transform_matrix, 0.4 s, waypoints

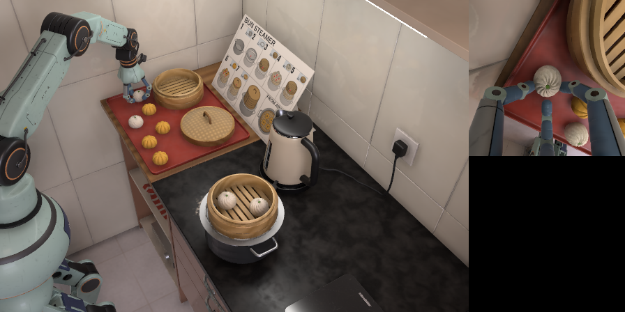R 470 427 29, 3 2 -100, 10 -99 -1, 36, tips 0 -29 146, 24 17 146, -17 10 143. Base. Camera 38 -1018 1159, 36 61 -70, 86 -51 0
matrix: 0.994 0.105 0.029 0.470 0.104 -0.994 0.015 0.427 0.030 -0.012 -0.999 0.029; gripper: 0.036; thumb: 0.000 -0.029 0.146; index: 0.024 0.017 0.146; middle: -0.017 0.010 0.143
base: 0.000 0.000 0.000

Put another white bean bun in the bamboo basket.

matrix: 0.992 0.122 0.023 0.473 0.121 -0.992 0.021 0.379 0.025 -0.018 -1.000 0.075; gripper: 0.021; thumb: 0.000 -0.022 0.143; index: 0.017 0.007 0.143
